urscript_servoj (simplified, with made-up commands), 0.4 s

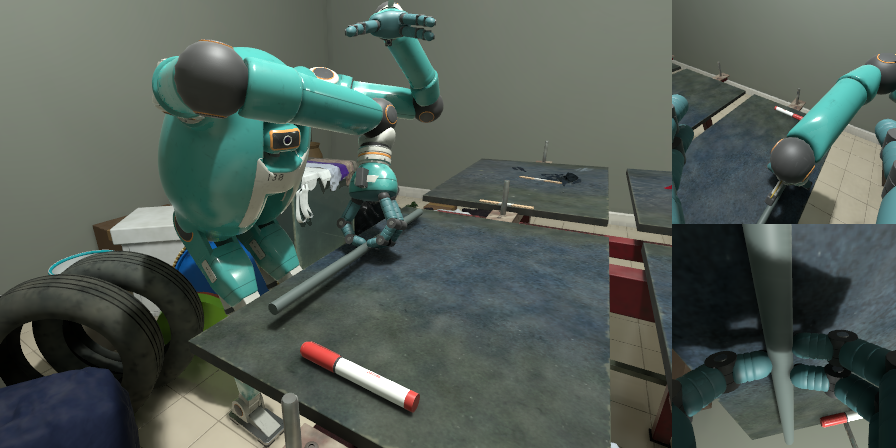R joints 109 58 -85 111 -107 100 -100, 504 -209 20, 16 -42 -89, 98 1 18, 11, tips 0 -16 129, 12 12 131, -12 11 131. L joints 90 51 -13 134 -109 69 -57, 443 -18 382, 45 -86 -23, -88 -47 2, 126, tips 0 75 145, 12 -74 147, -12 -74 147. Torso joints 370. Camera 798 -726 280, -54 77 -34, 83 56 -3
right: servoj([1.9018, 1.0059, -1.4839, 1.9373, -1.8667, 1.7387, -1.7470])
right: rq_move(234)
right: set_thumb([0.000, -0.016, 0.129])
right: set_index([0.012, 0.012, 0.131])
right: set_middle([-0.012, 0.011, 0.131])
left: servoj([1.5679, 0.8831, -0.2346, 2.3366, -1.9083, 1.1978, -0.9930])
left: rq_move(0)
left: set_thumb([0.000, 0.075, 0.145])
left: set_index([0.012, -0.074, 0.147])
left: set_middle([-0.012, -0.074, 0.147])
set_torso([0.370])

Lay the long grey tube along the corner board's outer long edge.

right: servoj([1.8832, 0.9933, -1.4943, 1.9236, -1.8801, 1.7284, -1.7390])
right: rq_move(255)
right: set_thumb([0.000, -0.013, 0.128])
right: set_index([0.012, 0.009, 0.129])
right: set_middle([-0.012, 0.007, 0.128])
left: servoj([1.5689, 0.8830, -0.2347, 2.3367, -1.9084, 1.1985, -0.9923])
